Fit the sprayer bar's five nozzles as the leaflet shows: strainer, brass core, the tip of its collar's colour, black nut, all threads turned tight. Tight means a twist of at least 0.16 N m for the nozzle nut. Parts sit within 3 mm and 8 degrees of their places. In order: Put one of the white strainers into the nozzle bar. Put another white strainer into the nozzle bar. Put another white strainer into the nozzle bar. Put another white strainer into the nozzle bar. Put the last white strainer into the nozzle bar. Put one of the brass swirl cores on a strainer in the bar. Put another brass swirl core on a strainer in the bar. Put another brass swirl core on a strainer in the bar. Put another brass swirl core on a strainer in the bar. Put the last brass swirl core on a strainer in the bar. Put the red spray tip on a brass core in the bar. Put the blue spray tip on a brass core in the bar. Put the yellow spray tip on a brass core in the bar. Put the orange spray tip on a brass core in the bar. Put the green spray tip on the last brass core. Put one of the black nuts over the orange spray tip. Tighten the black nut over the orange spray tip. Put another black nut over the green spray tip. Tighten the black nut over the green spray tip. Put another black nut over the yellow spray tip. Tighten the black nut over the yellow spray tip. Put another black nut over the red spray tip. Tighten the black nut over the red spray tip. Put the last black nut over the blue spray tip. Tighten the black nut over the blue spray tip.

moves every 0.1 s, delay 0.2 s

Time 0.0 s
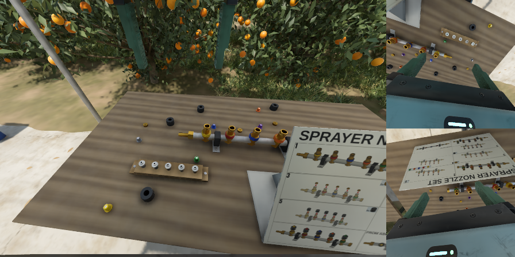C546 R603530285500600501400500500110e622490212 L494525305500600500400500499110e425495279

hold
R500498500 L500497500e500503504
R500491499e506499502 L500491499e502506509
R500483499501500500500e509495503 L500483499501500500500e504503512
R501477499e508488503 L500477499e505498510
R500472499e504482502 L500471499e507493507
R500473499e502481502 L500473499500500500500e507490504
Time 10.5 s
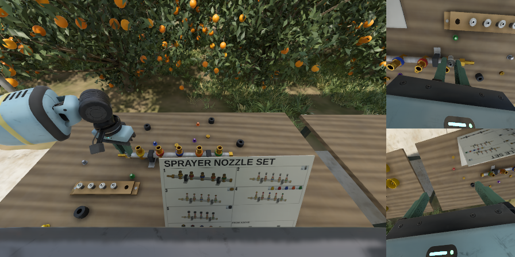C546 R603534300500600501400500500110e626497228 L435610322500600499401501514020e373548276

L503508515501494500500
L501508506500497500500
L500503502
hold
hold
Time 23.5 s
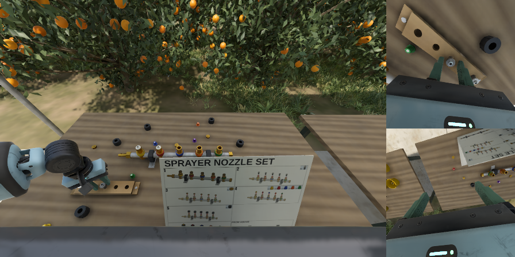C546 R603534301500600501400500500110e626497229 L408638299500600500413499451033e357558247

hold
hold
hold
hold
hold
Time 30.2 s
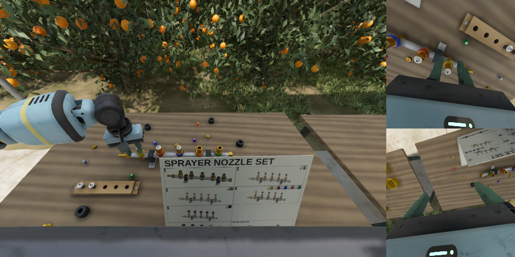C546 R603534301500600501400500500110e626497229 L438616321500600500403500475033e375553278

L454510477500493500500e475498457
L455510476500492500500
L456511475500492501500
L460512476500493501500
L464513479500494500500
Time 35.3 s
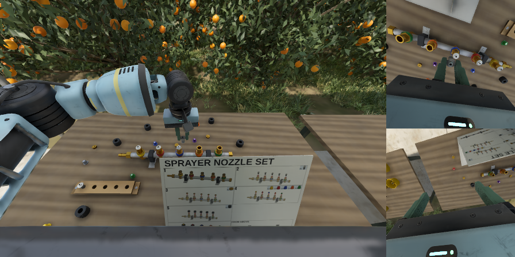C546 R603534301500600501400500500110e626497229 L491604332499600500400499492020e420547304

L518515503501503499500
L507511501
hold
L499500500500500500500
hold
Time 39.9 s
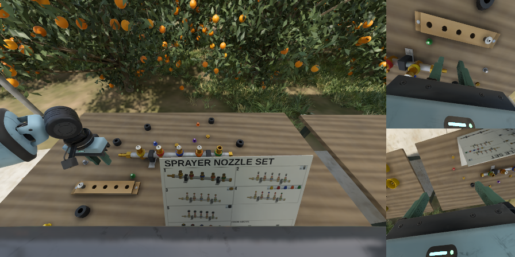C546 R603535301500600501400500500110e626497229 L408620312500600500400500499033e359554254

L463513477
L474516483
L485517490
L493511496
L498504499
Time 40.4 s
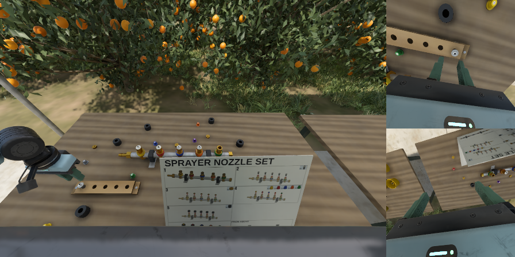C546 R603535301500600501400500500110e626497229 L387627300501600500400501499033e354553233

hold
hold
hold
L500507500
L499514500
L499518500
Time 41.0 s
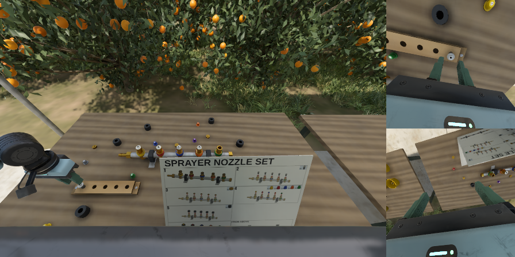C546 R603535301500600501400500500110e626497229 L385630298500600499400500499033e354553232

L500517500
L501513500
L500509500
hold
hold
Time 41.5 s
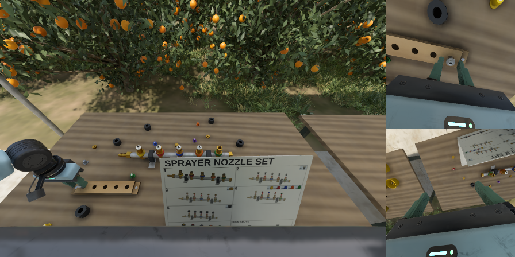C546 R603535301500600501400500500110e626497229 L385638298500600499400500499033e354555234

L500500500500500500467
hold
hold
hold
hold
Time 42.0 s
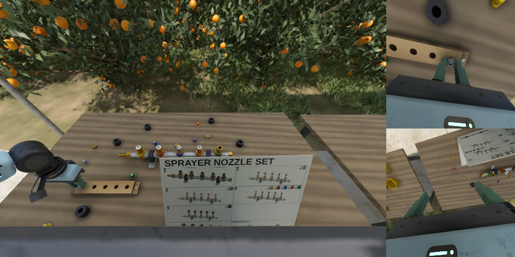C546 R603535301500600501400500500110e626497229 L385639299500600499400500499020e354555234

hold
L500491500
L502480500
L509473504
L520472508
L534475513e504497524
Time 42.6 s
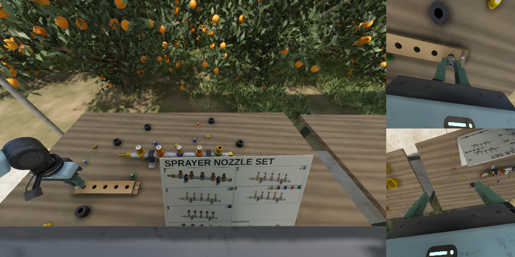C546 R603535301500600501400500500110e626497229 L386633299500600499400500499020e354554233

L545478517
L549481518
L551483517
L551484517500500500500e518496546
L551484517
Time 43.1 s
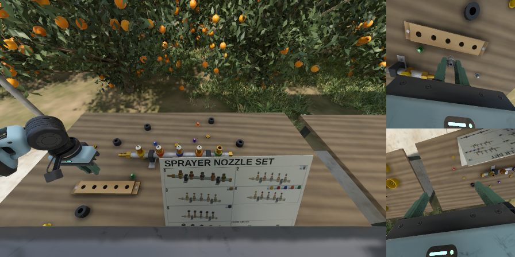C546 R603535301500600501400500500110e626497229 L407621306500600499400500499020e357553247

L551484516
L552483516
L551483515
L551483514e535491540
L552484514e537489537
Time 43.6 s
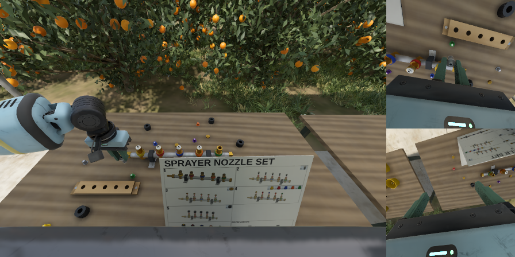C546 R603534301500600501400500500110e626497229 L434612315499600499400499499020e369551271

L552484514e541491535
L553487513e543493532
L554491512e545495529
L554494512e548497526
L555498512e550499523
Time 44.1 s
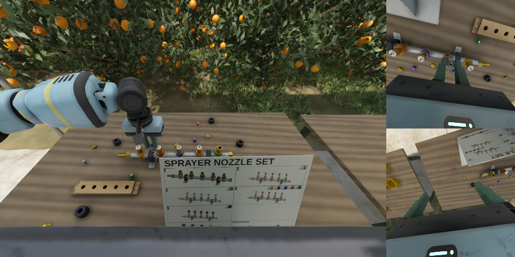C546 R603534301500600501400500500110e626497229 L462604323499600499400499499020e390547291

L555501511e551501519
L555502510e552502516
L555502510e553501512
L555504509
L556502509
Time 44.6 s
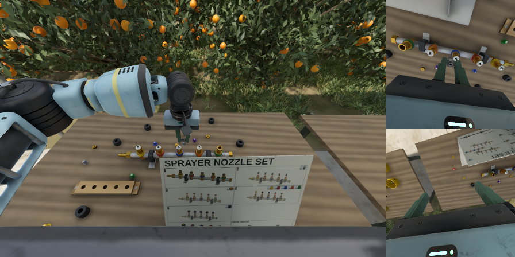C546 R603534301500600501400500500110e626497229 L492603329499600499400499499020e417546303

L555504508
L551505507501500500500
L544508506
L531513504e535505493
L518515503
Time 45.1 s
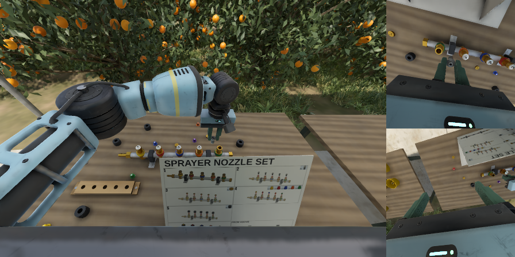C546 R603534301500600501400500500110e626497229 L521605333499600499400499499020e448549305

L508510502
hold
L500501500
hold
L500501500
L499506501
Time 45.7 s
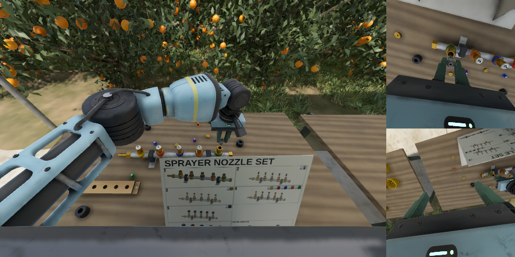C546 R603535301500600501400500500110e626497229 L528610335499600500400499499020e459551302

L499512501
L499515501
L499515500
L500515499
L500513500
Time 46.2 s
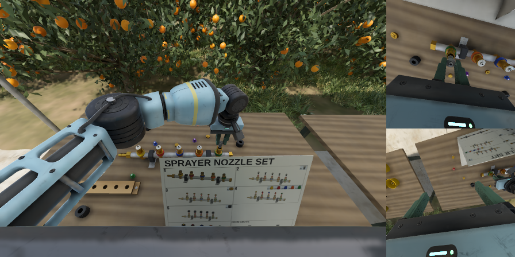C546 R603535301500600501400500500110e626497229 L527615335499600500400499499020e459554302

L500511500
L500509500
L500507500
L500505500
hold
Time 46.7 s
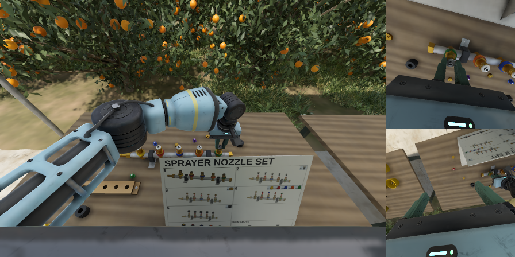C546 R603535301500600501400500500110e626497229 L527622335499600500400499499020e459558302

hold
L500500500
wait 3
L500500500500500500516
hold
hold
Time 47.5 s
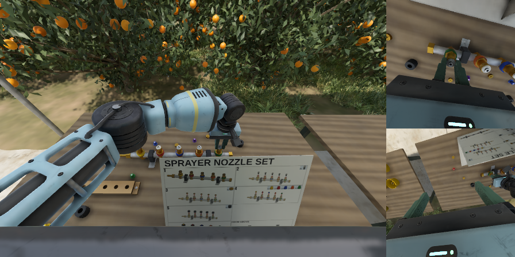C546 R603535301500600501400500500110e626497229 L527622335499600500400499499020e459558302

hold
L500497500
L500489500
L495481500
L484477502
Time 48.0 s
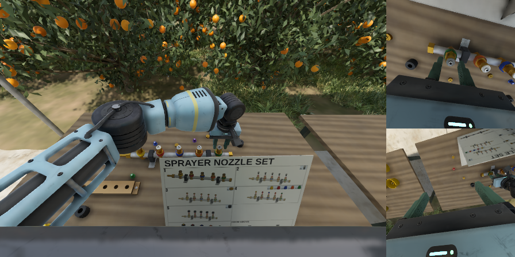C546 R603535301500600501400500500110e626497229 L527621335499600500400499499036e459558302

L470481504
L456490505
L447498506e448495506
L444502507e446496502
L444502506e448498498
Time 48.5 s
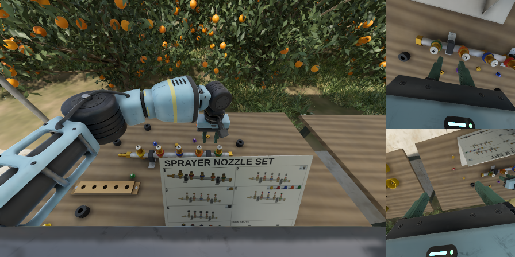C546 R603535301500600501400500500110e626497229 L513613336499600500400499499036e446553305

L444502506e450500495
L444502506e452500492
L444503506e454500490
L444502507e456499487
L444503507e458500485
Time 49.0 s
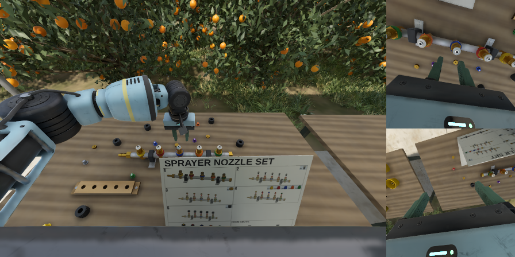C546 R603535301500600501400500500110e626497229 L482614339499600500400499499036e418552303

L445502507e461500483
L445503506e463500482
L444502506e465499480
L444502506
L444502507
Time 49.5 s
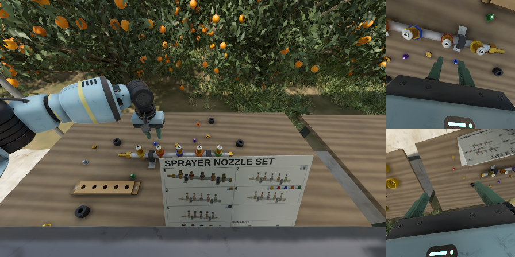C546 R603534301500600501400500500110e626497229 L452615342500600500400500499036e396552295

L444505506
L445507506
L446510506e480501482
L446513506e483501484
L446513506500500500500
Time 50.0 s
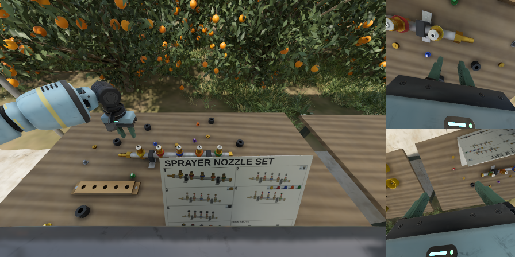C546 R603535301500600501400500500110e626497229 L423618346500600500400500499036e380554284

L446514506
L446514507
L446515506
L446515506
L448516506e500505499
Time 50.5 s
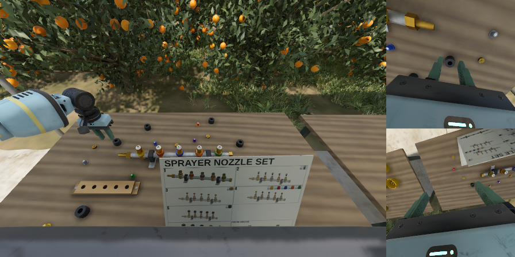C546 R603534301500600501400500500110e626497229 L393625348500600499400500499036e373556276

L452516506e504505504
L461517505
L475519502
L487518501
L495509501
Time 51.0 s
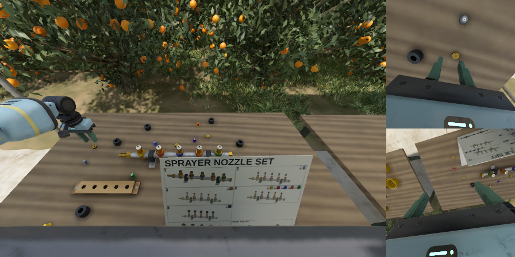C546 R603535301500600501400500500110e626497229 L369634351501600500400501499036e374560276

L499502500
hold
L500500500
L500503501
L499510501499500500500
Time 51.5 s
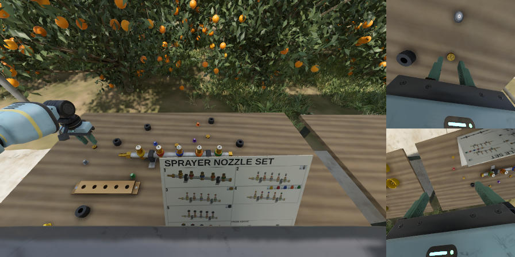C546 R603535301500600501400500500110e626497229 L366637351500600500400500499036e375563277

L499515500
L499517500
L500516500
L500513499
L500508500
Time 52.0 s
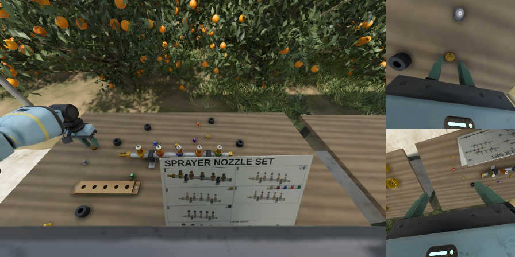C546 R603535301500600501400500500110e626497229 L366644351500600499400500499036e377566279

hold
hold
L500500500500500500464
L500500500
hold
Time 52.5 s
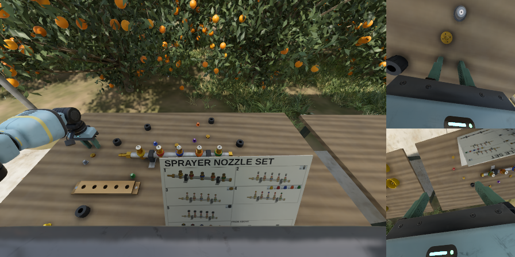C546 R603535301500600501400500500110e626497229 L366647351500600499400500499036e379568280

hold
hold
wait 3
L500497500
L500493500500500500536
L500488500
